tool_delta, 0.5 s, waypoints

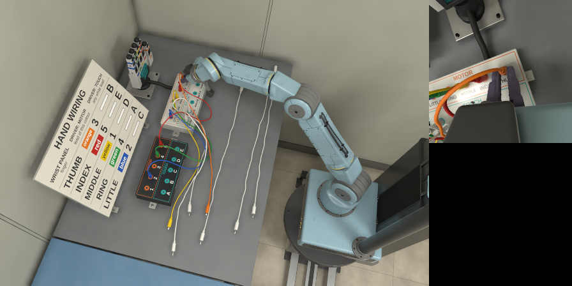R -101 1231 868, -60 76 26, 40 0 92, 10. Base. Camera 1296, 1 90 43, 100 -1 0

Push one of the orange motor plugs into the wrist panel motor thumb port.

R493500510500499500490
